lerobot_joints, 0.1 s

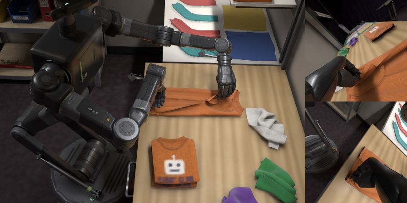R joints 76 8 -83 101 76 -84 -16, 338 69 834, 12 -38 -92, -27 88 -40, 0, tips 13 45 124, 22 51 126, 1 51 125, -12 47 122, -27 49 110. L joints 61 33 -37 60 94 -73 -61, 616 211 861, 8 -25 -97, -37 89 -26, 0, tips 15 -42 124, 23 -51 126, 5 -48 125, -12 -46 122, -28 -49 109. Torso joints 249. Base. Camera 695 -923 2009, -23 64 -74, 94 34 0
{"right_j1.pos": 75.6, "right_j2.pos": 7.5, "right_j3.pos": -83.1, "right_j4.pos": 101.0, "right_j5.pos": 75.9, "right_j6.pos": -84.5, "right_j7.pos": -16.1, "right_grip.pos": 0, "right_thumb_x.pos": 13.2, "right_thumb_y.pos": 44.8, "right_thumb_z.pos": 123.7, "right_index_x.pos": 21.9, "right_index_y.pos": 50.5, "right_index_z.pos": 125.7, "right_middle_x.pos": 1.2, "right_middle_y.pos": 51.5, "right_middle_z.pos": 124.9, "right_ring_x.pos": -12.5, "right_ring_y.pos": 47.0, "right_ring_z.pos": 121.6, "right_little_x.pos": -27.2, "right_little_y.pos": 49.0, "right_little_z.pos": 109.5, "left_j1.pos": 60.8, "left_j2.pos": 33.1, "left_j3.pos": -37.4, "left_j4.pos": 59.6, "left_j5.pos": 94.2, "left_j6.pos": -73.2, "left_j7.pos": -60.6, "left_grip.pos": 0, "left_thumb_x.pos": 15.1, "left_thumb_y.pos": -42.2, "left_thumb_z.pos": 124.1, "left_index_x.pos": 22.6, "left_index_y.pos": -51.4, "left_index_z.pos": 126.0, "left_middle_x.pos": 5.1, "left_middle_y.pos": -48.0, "left_middle_z.pos": 125.1, "left_ring_x.pos": -12.5, "left_ring_y.pos": -46.5, "left_ring_z.pos": 121.8, "left_little_x.pos": -27.5, "left_little_y.pos": -49.0, "left_little_z.pos": 109.2, "t1.pos": 249.1, "forward.pos": 0.0, "left.pos": 0.0, "turn_left.pos": 0.0}

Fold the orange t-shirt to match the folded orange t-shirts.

{"right_j1.pos": 75.7, "right_j2.pos": 6.0, "right_j3.pos": -84.3, "right_j4.pos": 99.9, "right_j5.pos": 75.1, "right_j6.pos": -85.2, "right_j7.pos": -15.3, "right_grip.pos": 0, "right_thumb_x.pos": 21.9, "right_thumb_y.pos": 86.2, "right_thumb_z.pos": 97.0, "right_index_x.pos": 17.8, "right_index_y.pos": 24.5, "right_index_z.pos": 111.7, "right_middle_x.pos": 4.6, "right_middle_y.pos": 39.0, "right_middle_z.pos": 117.7, "right_ring_x.pos": -12.5, "right_ring_y.pos": 46.4, "right_ring_z.pos": 121.5, "right_little_x.pos": -27.1, "right_little_y.pos": 48.9, "right_little_z.pos": 109.5, "left_j1.pos": 59.2, "left_j2.pos": 33.3, "left_j3.pos": -36.3, "left_j4.pos": 57.7, "left_j5.pos": 95.5, "left_j6.pos": -73.5, "left_j7.pos": -64.4, "left_grip.pos": 0, "left_thumb_x.pos": 21.9, "left_thumb_y.pos": -85.5, "left_thumb_z.pos": 96.7, "left_index_x.pos": 17.4, "left_index_y.pos": -23.4, "left_index_z.pos": 110.9, "left_middle_x.pos": 4.9, "left_middle_y.pos": -35.6, "left_middle_z.pos": 117.8, "left_ring_x.pos": -12.5, "left_ring_y.pos": -46.4, "left_ring_z.pos": 121.8, "left_little_x.pos": -27.9, "left_little_y.pos": -49.5, "left_little_z.pos": 109.2, "t1.pos": 249.1, "forward.pos": 0.0, "left.pos": 0.0, "turn_left.pos": 0.0}
